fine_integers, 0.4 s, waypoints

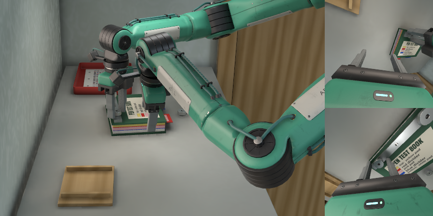R 705 -130 61, 0 0 -100, -45 -89 0, 45. L 605 30 122, 9 -37 -93, 22 -90 38, 75. Base. Camera 538 1274 668, 2 -92 -39, -100 -4 3
70484,-12964,6091,-30532,7270,72,4509,60518,2990,12224,27347,3240,611,7500,0,0,0

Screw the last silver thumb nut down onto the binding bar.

68494,-14236,8986,-31100,4065,-67,4513,60521,3015,12217,27357,3241,609,7500,-4,14,3
